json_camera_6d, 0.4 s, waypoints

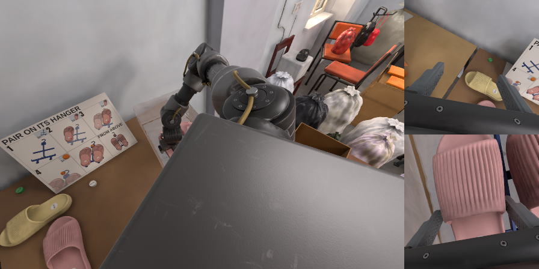R -159 65 882, -18 33 93, 86 -41 31, 103. L -629 268 305, -72 4 69, 46 -71 53, 91. Base. Head -66 53. Camera 1578, 0 -60 -80
{"right": {"position": [-0.159, 0.065, 0.882], "rotation": [-0.477, -0.852, 0.213, 0.861, -0.405, 0.308], "gripper": 0.103}, "left": {"position": [-0.629, 0.268, 0.305], "rotation": [-0.510, -0.705, -0.493, 0.463, -0.708, 0.533], "gripper": 0.091}, "base": [0.000, 0.000, 0.000], "head": [-1.149, 0.925]}

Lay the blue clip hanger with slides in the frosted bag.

{"right": {"position": [-0.159, 0.057, 0.871], "rotation": [-0.477, -0.852, 0.213, 0.861, -0.405, 0.308], "gripper": 0.103}, "left": {"position": [-0.629, 0.268, 0.304], "rotation": [-0.510, -0.705, -0.493, 0.463, -0.708, 0.533], "gripper": 0.091}, "base": [0.000, 0.000, 0.000], "head": [-1.149, 0.925]}
